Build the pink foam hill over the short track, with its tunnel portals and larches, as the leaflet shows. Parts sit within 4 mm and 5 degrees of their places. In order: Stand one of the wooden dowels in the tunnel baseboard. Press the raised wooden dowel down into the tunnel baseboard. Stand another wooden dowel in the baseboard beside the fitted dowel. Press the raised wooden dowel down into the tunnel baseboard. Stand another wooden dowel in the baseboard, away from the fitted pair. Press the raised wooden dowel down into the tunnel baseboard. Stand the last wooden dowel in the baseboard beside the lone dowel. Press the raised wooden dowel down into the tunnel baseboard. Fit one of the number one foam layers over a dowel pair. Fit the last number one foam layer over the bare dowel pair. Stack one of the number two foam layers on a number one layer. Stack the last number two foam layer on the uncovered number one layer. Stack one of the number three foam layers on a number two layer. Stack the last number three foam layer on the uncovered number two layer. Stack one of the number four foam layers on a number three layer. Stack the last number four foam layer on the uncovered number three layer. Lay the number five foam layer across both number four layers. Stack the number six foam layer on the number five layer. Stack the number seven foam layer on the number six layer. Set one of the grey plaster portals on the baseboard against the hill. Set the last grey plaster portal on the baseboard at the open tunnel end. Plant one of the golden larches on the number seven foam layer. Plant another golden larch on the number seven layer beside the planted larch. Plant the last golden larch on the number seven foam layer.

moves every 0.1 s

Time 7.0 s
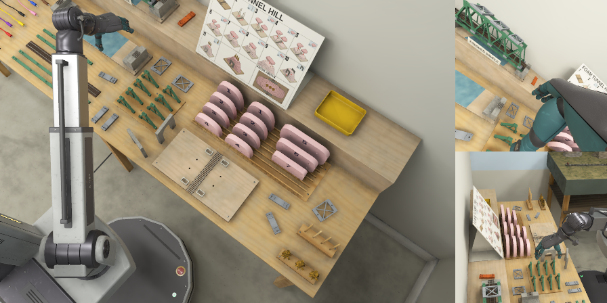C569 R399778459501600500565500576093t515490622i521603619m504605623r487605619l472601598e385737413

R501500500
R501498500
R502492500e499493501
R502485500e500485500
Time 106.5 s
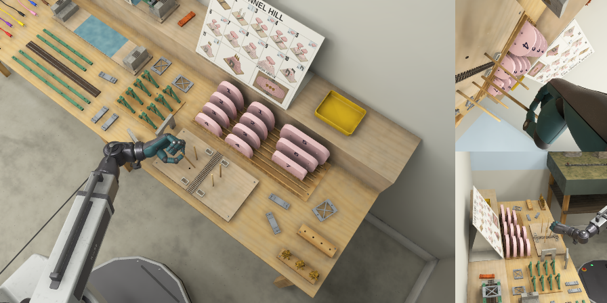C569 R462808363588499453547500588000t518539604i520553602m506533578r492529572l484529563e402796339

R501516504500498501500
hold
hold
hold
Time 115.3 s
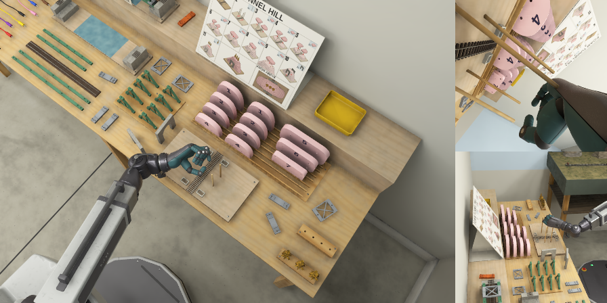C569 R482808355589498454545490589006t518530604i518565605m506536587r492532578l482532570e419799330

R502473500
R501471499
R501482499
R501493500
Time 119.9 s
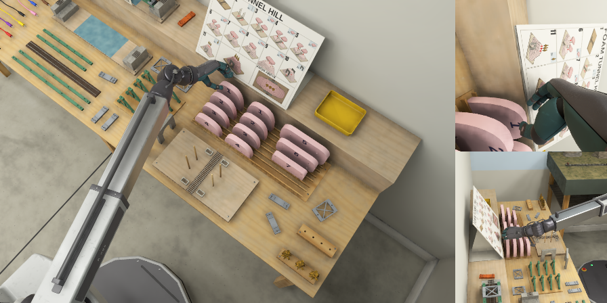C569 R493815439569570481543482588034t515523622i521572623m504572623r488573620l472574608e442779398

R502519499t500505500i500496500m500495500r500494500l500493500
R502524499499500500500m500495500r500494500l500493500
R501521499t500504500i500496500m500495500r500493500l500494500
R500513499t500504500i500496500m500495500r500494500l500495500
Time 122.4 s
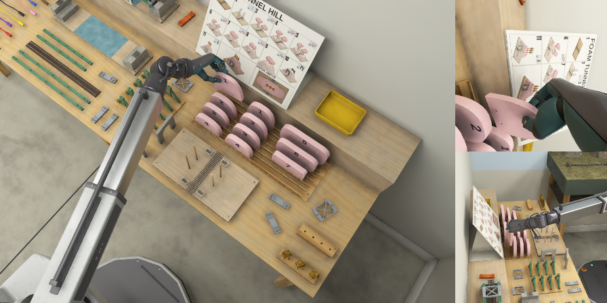C569 R489799433572564474537495593010t515534622i521560622m504558623r488557619l472556607e438764395

R475493470473489494500
R474500468472488494500
R474501468471487494500
R474502468471487495500
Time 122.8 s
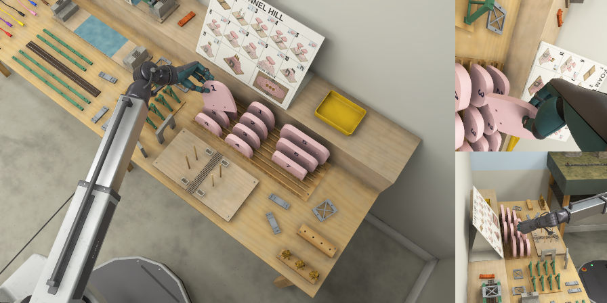C569 R478796420583544466521530593010t515534622i521560622m504558623r488557619l472556607e427762387

R475502468472487495500
R475501468472486496500
R476501467472486497500
R476501467472486497500
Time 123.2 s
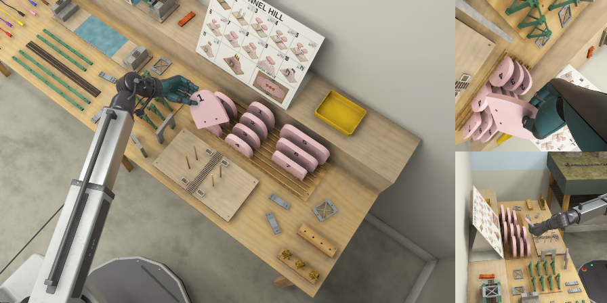C569 R468796406593524471507565576010t515534622i521560622m504558623r488557619l472556607e417762377

R476501467472486497500
R476501467472485498500
R476500467472485499500
R477500466473485499500
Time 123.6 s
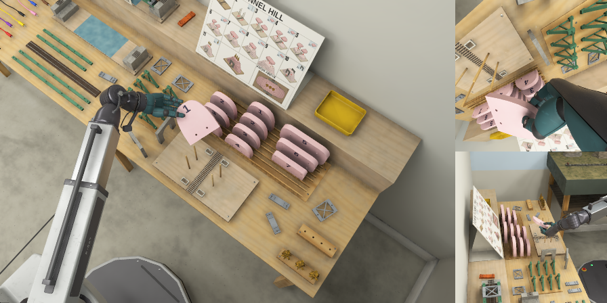C569 R457795392598511486496590544010t515534622i521560622m504558623r488557619l472556607e407762366

R476500467473484499500
R477500467473484500500
R479502469475485500500
R485513476481489500500
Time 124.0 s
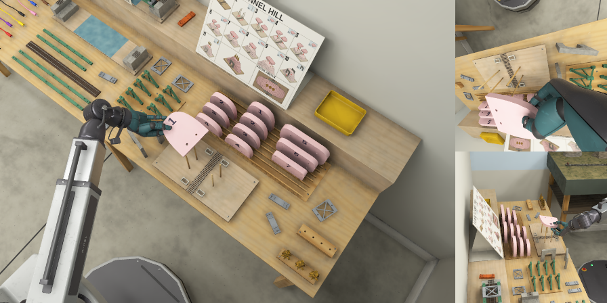C569 R447795379599508506492599505010t515534622i521560622m504558623r488557619l472556607e398762353

R491526486488493500500
R496530494494497501500
R500525498
R502515500
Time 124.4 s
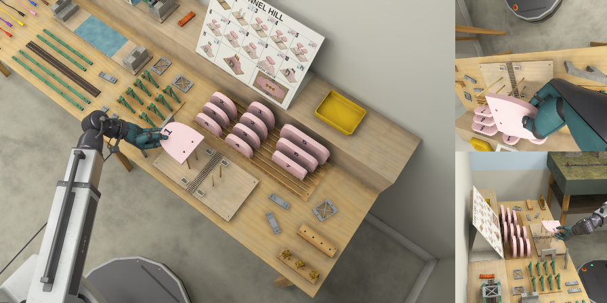C569 R444805375599509512492599493010t515534622i521560622m504558623r488557619l472555607e396771350

hold
hold
hold
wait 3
Rt500516494r499500500
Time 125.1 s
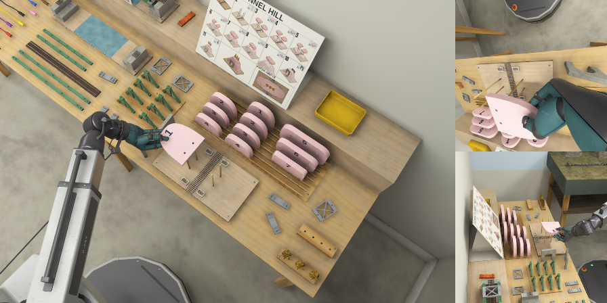C569 R444807375599510512491599494010t515534622i521560622m504558623r488557619l472555607e396772350

R502500501
hold
hold
hold
R501503499498499500500
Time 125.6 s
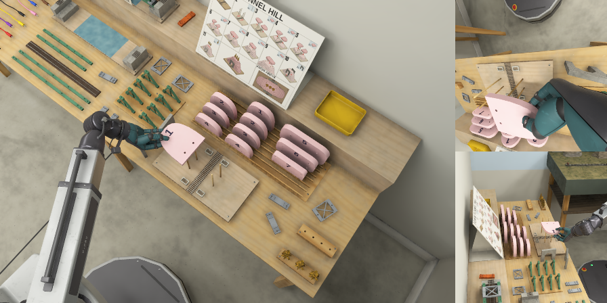C569 R445807376599510512491599494009t515535622i521560622m504558623r487558619l472555607e396772351

R502506499496499499500
R502507500496499499500
R501507500497499500500
R501507500
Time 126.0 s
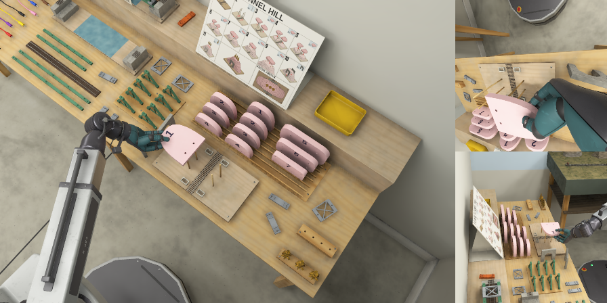C569 R445810375599509513492599488009t515535622i521560622m504558623r487558619l472555607e396775351

R501506500
R502506500
R501507500
R501508500
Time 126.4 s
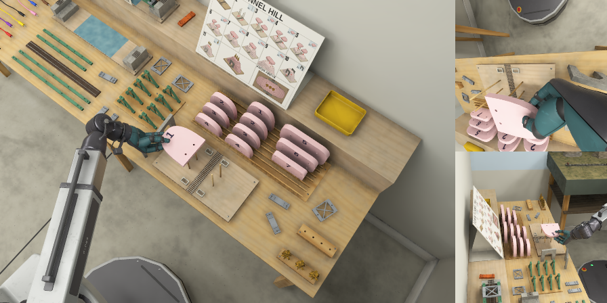C569 R445812375599509513492599488009t515535622i521560622m504558623r487558619l472555607e396777351

R501508500t500516494r501498500
R501507500
R501505500
hold
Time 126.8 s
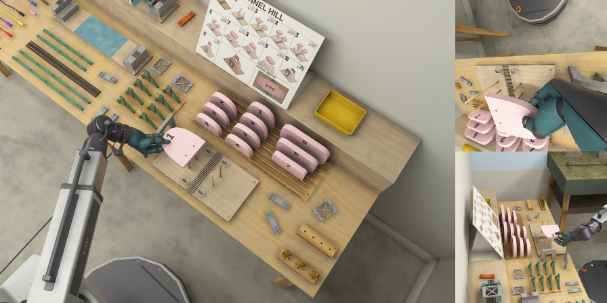C569 R444815376599509513492599488009t515535622i521560622m504558623r488558619l472555607e396779352

hold
hold
hold
Rr500497499
hold
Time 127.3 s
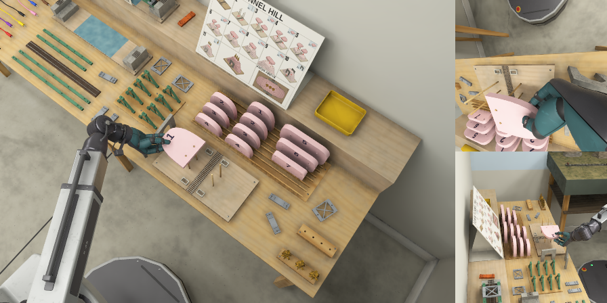C569 R444815376599509513492599488009t515535622i521560622m504558623r488557619l472555607e396779352

hold
Rt500508497i500497499m500497499r500499500
R501499499t499500500i500499500m500501500r500501500
R501498499t500499500i500501500l500501500
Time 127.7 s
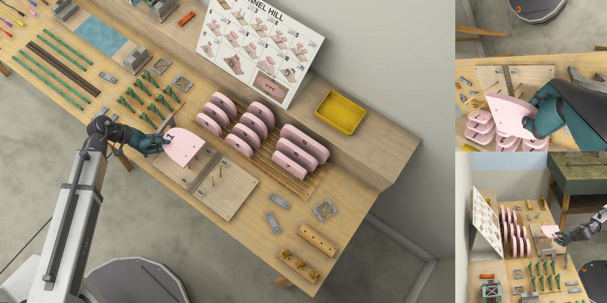C569 R444815375599509513492599488012t515533622i521561622m504559623r488558619l472556607e396779351

R502498500500499500500m500501500r500501500
R503499499500494500500t500500499i500501500m500501500r500501500l500502500
R505499496500489500500i500501500m500501500r500502500l500502500
R505501494500486500500t500496500i500505500m500505500r500505500l500505500
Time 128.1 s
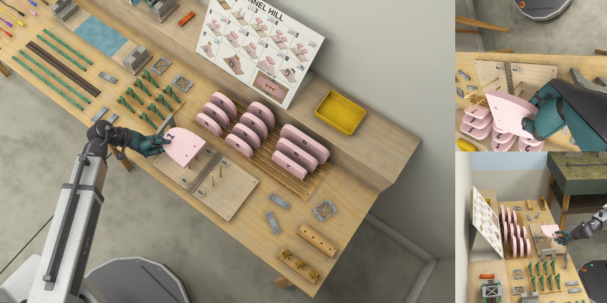C569 R445815375597509524493599487016t515531622i521563623m504561623r488560619l472558608e397779347

R505504495500485500500t500492500i500511500m500512499r500510500l499511500
R505507495500485500500t500490500i500513500m500512499r500511500l500513500
R505509495500485500500t500494500i500508500m500507500r500509500l500512500
R506512495500485500500t500498500i500502500l501508500
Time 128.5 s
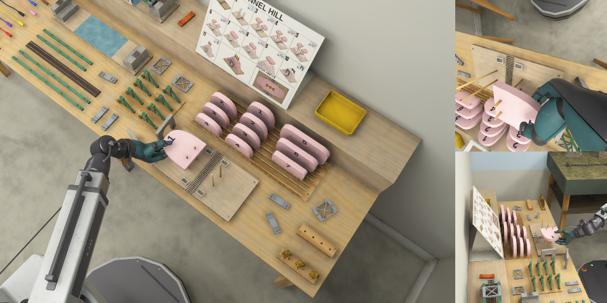C569 R447818373589509544497599486036t515522622i521575623m504573623r488572619l472572608e399781336

R505515496500486500500
R504520497500492500500i500498500
R502524499
R501526500i500498500
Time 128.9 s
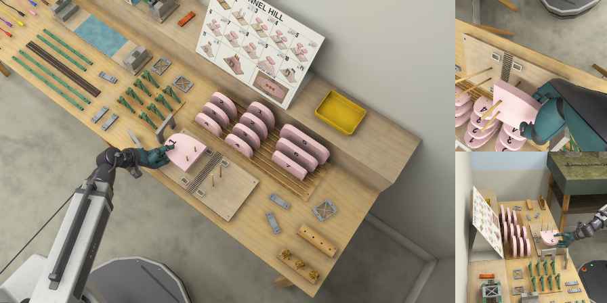C569 R447827373584509553499599486035t515523622i521573623m504572623r488573619l472575608e401787330

R501525500499500502500
R503518500497500506500
R503510501494500511500
R502506501492500514500
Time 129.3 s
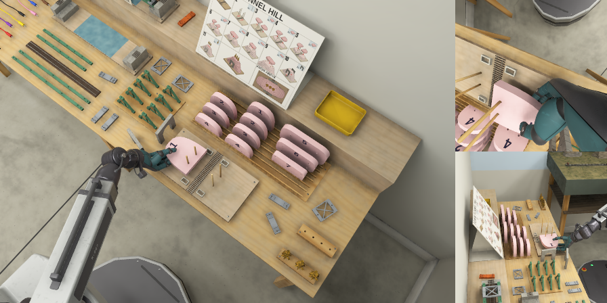C569 R448834373583521552488597480035t515523622i521572623m504572623r488573619l472575608e404791332

R501506500491500515500
R499505499491499515500
R496504497491499515500
R493503495491500514500
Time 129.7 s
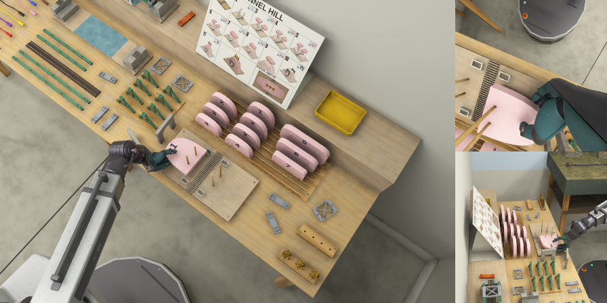C569 R446837372575545548468589467035t515523622i521572623m504572623r488573619l472575608e410785336

R489501493492500513500
R485500490495500508500
R484500489
R490500492
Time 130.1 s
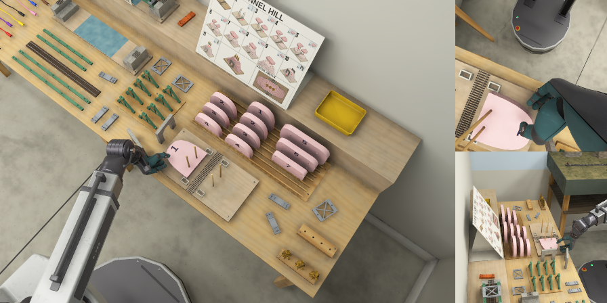C569 R439838368571554545460583462035t515523622i521572623m504572623r488573619l472575608e409782335

hold
hold
hold
hold
R501486500
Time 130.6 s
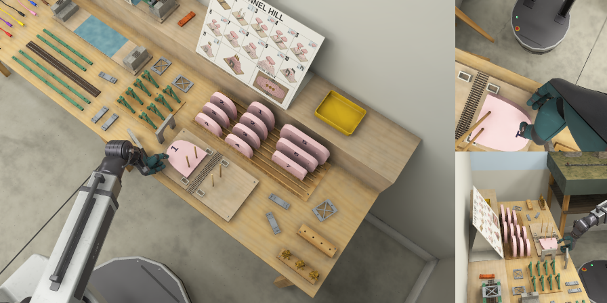C569 R439837367571554545460583462035t515523622i521572623m504572623r488573619l472575608e409782335

R501470500
R503454501501502501500
R507445503503505502500
R518450509507513506500
